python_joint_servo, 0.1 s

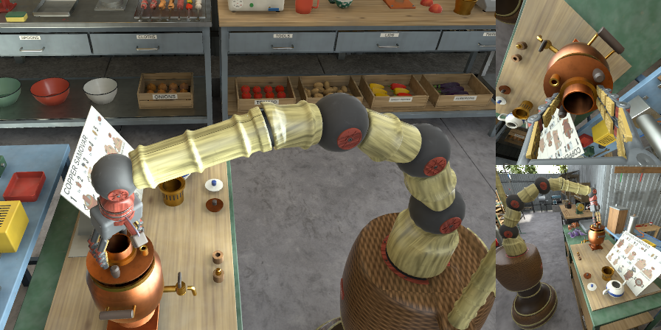R joints -18 28 25 50 -15 69 64, 778 178 292, 21 -19 -96, 65 76 -1, 75. Torso joints 151. Camera 458 771 1072, 4 -76 -65, -100 -8 3
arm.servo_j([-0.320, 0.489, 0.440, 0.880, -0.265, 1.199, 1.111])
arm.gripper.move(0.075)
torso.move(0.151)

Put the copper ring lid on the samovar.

arm.servo_j([-0.320, 0.488, 0.445, 0.884, -0.266, 1.190, 1.113])
arm.gripper.move(0.065)
